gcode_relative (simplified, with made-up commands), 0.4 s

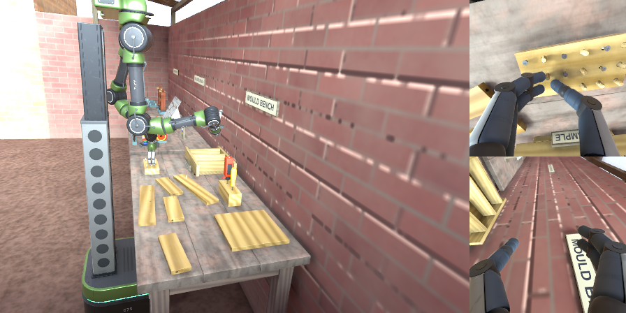R 511 -114 400, 44 90 1, 0 -1 100, 94, tips 0 -56 146, 12 55 147, -12 55 147. L 180 185 65, 0 0 -100, 27 96 0, 8, tips 0 13 145, 12 -12 146, -12 -12 146. Base. Camera 13 -1671 745, 35 88 -31, 94 -34 8

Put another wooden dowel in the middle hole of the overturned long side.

T1 G91 G1 X0.0 Y0.0 Z0.0 A0.0 B0.0 C0.0 S94.6
T2 G91 G1 X0.0 Y0.5 Z-6.9 A0.0 B0.0 C0.0 S8.0
